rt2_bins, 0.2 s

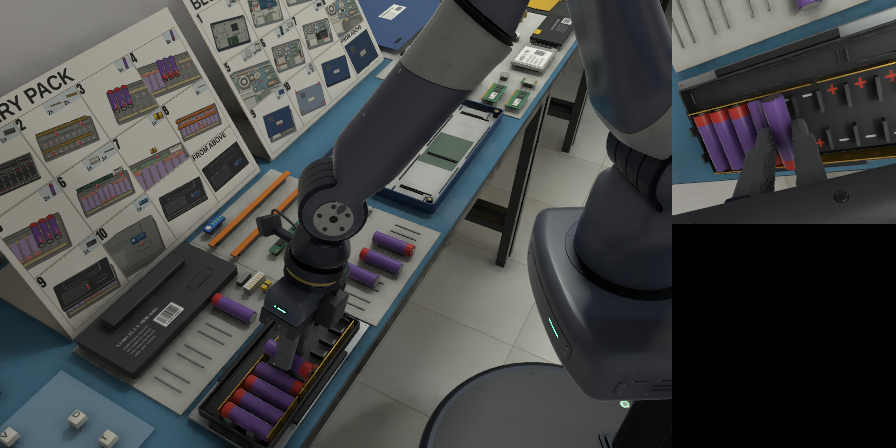R 508 116 42, 24 15 -96, -53 -81 -26, 17. Camera 464 591 687, -2 -74 -68, -100 4 -1

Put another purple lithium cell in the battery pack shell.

0 128 128 124 128 128 128 255
